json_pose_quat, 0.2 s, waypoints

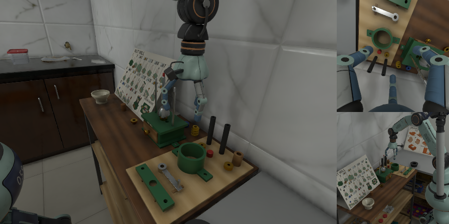R 497 -148 183, 1 0 -100, 20 98 0, 98, tips 0 -57 147, 49 28 147, -49 28 147. Base. Camera 196 -485 394, 51 73 -45, 83 -55 4
{"arm": {"position": [0.497, -0.148, 0.183], "rotation": [0.003, 0.099, 0.995, 0.000], "gripper": 0.098, "thumb": [0.000, -0.057, 0.147], "index": [0.049, 0.028, 0.147], "middle": [-0.049, 0.028, 0.147]}, "base": [0.000, 0.000, 0.000]}

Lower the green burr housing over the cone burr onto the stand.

{"arm": {"position": [0.494, -0.179, 0.140], "rotation": [0.003, 0.181, 0.983, 0.000], "middle": [-0.049, 0.028, 0.146]}}
